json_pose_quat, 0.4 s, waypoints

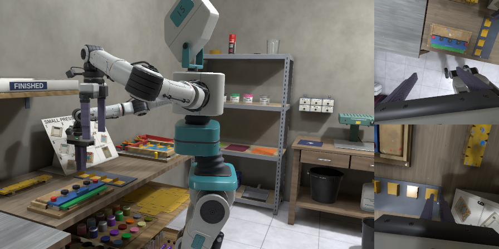R 598 -61 821, 0 0 -100, 94 -34 0, 18. L 380 330 1079, 0 0 -100, 0 -100 0, 128. Base. Camera -7 1341 1275, 7 -99 -15, -100 -7 3
{"right": {"position": [0.598, -0.061, 0.821], "rotation": [0.001, -0.818, -0.575, 0.002], "gripper": 0.018}, "left": {"position": [0.380, 0.330, 1.079], "rotation": [0.000, -1.000, 0.000, 0.000], "gripper": 0.128}, "base": [0.000, 0.000, 0.000]}

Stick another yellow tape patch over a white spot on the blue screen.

{"right": {"position": [0.599, -0.060, 0.803], "rotation": [0.002, -0.818, -0.575, 0.002]}}
